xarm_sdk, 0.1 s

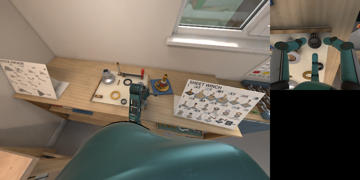R 395 -188 63, 0 0 -100, -48 88 0, 51, tips 0 -34 153, 29 17 153, -29 17 152. Base. Camera 97 -24 704, 53 -19 -83, -33 -94 0
arm.set_servo_cartesian([394.8, -188.3, 62.6, 179.9, 0.0, -151.3])
arm.set_gripper_position(296)
arm.move_thumb(0.0, -34.2, 152.8)
arm.move_index(29.2, 16.9, 152.6)
arm.move_middle(-29.5, 17.0, 152.3)
base.move(0.0, 0.0, 0.0)

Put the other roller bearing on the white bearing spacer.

arm.set_servo_cartesian([395.3, -188.5, 53.6, 179.9, 0.0, -151.3])
arm.set_gripper_position(298)
arm.move_thumb(0.0, -34.2, 152.7)
arm.move_index(29.6, 17.0, 152.5)
arm.move_middle(-29.3, 16.8, 152.3)
